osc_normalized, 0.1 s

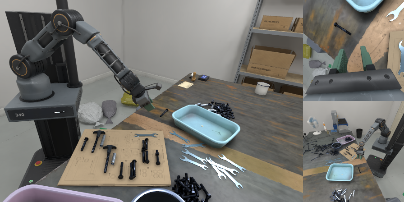R 238 563 102, -17 58 -80, 97 -4 -23, 36. Camera 998 359 540, -85 24 -46, 24 97 6

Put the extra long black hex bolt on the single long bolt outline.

[-0.039, 0.062, -0.004, 0.003, -0.019, 0.106, 0.24]
